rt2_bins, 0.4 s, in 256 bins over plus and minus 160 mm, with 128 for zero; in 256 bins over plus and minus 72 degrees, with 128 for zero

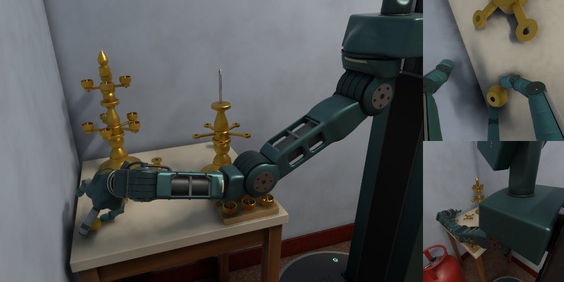R 767 -96 744, 42 -39 -82, -41 73 -55, 82, tips 0 -78 152, 18 11 153, -42 24 153. Base. Camera 663 656 1252, -25 -88 -41, -96 28 -3

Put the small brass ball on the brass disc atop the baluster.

0 128 128 128 128 128 128 158 128 128 128 117 121 127 141 120 127 128 128 128
